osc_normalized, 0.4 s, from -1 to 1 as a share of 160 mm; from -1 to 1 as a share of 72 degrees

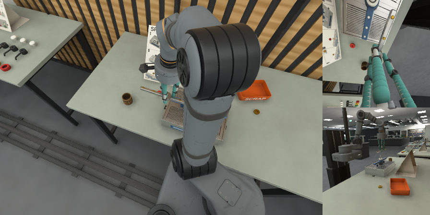R 359 299 1027, 1 1 -100, -51 -86 -1, 38. Base. Camera 2 192 1579, 46 17 -87, 35 -94 0

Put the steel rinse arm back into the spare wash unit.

[0.197, -0.529, 0.138, 0.000, 0.000, 0.000, 0.99, 0.000, 0.000, 0.000]
